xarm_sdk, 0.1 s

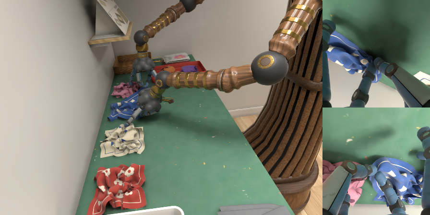R 777 -135 79, 6 8 -99, 57 81 10, 0, tips 0 -11 175, 116 0 177, 0 8 173, -116 0 177. L 809 82 29, 49 -37 -79, -63 48 -61, 0, tips 0 6 182, 115 0 177, 0 -10 183, -116 0 177. Base. Camera 706 1048 644, -1 -85 -52, -99 7 -10
right.set_servo_cartesian([777.4, -135.4, 79.1, 174.2, 0.0, 144.7])
right.set_gripper_position(0)
right.move_thumb(0.0, -11.4, 174.7)
right.move_index(116.1, -0.2, 176.9)
right.move_middle(0.0, 7.8, 172.9)
right.move_ring(-115.7, -0.3, 177.3)
left.set_servo_cartesian([809.2, 82.1, 28.6, -142.2, -0.1, -127.4])
left.set_gripper_position(0)
left.move_thumb(0.0, 6.4, 181.7)
left.move_index(115.1, 0.0, 177.0)
left.move_middle(-0.2, -10.3, 183.5)
left.move_ring(-115.7, -0.1, 177.2)
base.move(0.0, 0.0, 0.0)

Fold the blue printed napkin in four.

right.set_servo_cartesian([777.5, -135.4, 79.0, 174.2, 0.0, 144.7])
right.move_thumb(0.0, -0.7, 167.4)
right.move_index(115.7, -0.1, 177.0)
right.move_middle(0.2, -8.3, 161.3)
right.move_ring(-115.3, -0.2, 177.5)
left.set_servo_cartesian([805.4, 84.0, 34.3, -143.6, 0.3, -127.9])
left.move_thumb(0.0, -20.1, 165.0)
left.move_index(115.2, 0.0, 177.0)
left.move_middle(-0.2, 28.9, 156.8)
left.move_ring(-115.4, -0.1, 177.3)
base.move(0.1, 0.1, 0.0)
